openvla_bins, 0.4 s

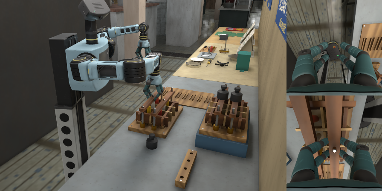R 56 7 1415, -3 91 41, -92 -18 34, 21, tips 19 -18 130, 19 19 131, -19 19 130, -19 -18 130. L 2 -279 1863, 0 92 40, 89 18 -42, 28, tips 18 22 131, 19 -22 131, -19 -22 131, -19 21 131. Base. Camera 693, 0 -92 -39

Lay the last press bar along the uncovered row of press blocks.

128 135 132 128 128 128 15 128 128 128 128 128 128 128 128 128 128 128 128 128 128 128 128 128 128 64 128 128 128 128 128 128 128 128 128 128 128 128 128 128 128
